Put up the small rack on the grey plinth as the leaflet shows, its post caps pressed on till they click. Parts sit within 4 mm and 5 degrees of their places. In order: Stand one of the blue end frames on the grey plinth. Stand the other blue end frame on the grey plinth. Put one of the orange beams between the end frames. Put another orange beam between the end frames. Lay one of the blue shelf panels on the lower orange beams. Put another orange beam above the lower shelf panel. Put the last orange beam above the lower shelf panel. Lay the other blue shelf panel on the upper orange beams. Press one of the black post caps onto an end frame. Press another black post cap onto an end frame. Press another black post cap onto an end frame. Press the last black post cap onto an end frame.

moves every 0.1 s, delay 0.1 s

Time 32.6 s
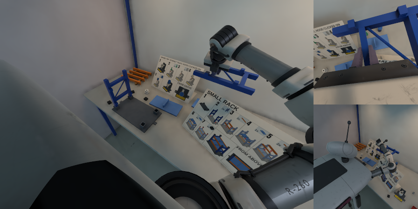C546 R577573381540577550578501437018e588548270 E534546

B474547505
B474548505
B474548505
B473548505
B473548505
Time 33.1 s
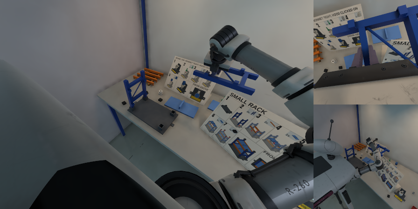C546 R577573381540577550578501437018e591548269 E534546

B474548505
B474548505
B474547505
B475546505
B475546505
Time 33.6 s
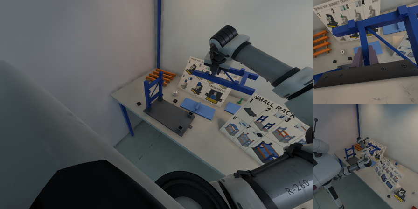C546 R577573381540577550578501437018e589548270 E534546

B475545505
B476544504
B477543504
B477542504
B478541505
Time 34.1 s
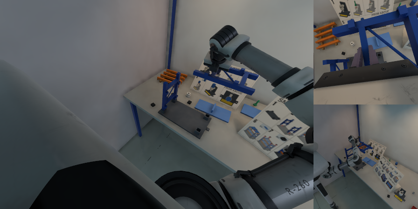C546 R577573381540577550578501437018e588548270 E534546

B479539504
B479537504
B480536504
B481534504
B483533503
